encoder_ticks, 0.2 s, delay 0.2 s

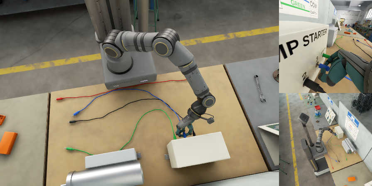R joints -59 58 -17 77 139 -64 -2, 509 245 57, 62 -3 -78, -4 -100 0, 2, tips 16 27 90, 16 47 91, 5 38 53. Torso joints 573. Base. Camera 617 31 918, -41 5 -91, 19 98 -3
1380,2712,1858,2929,3632,1319,2031,2,16,27,90,16,47,91,5,38,53,573,0,0,2048

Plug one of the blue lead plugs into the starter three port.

1407,2752,1865,2849,3648,1280,2008,0,19,48,78,21,27,75,5,38,53,574,0,0,2048
